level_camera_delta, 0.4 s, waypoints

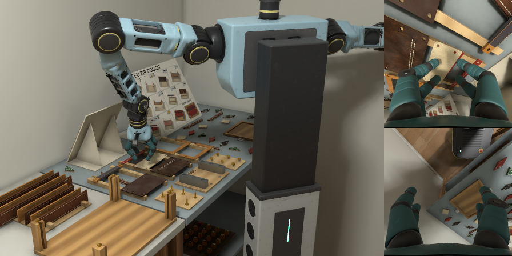R 423 544 1806, 0 100 0, -95 0 -31, 112, tips 19 -66 131, 19 66 131, -19 66 131, -19 -66 131. L -179 681 1538, 3 96 28, -100 1 9, 30, tips 19 23 131, 19 -24 131, -19 -23 131, -19 23 131. Base. Camera 739, 0 35 94, 100 0 0

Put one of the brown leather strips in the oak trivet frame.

R500500500500500500500t500500500i500500500m500500500r500500500 L450501426477416494492t500495499i500507499m500507498r500493498 B500500500
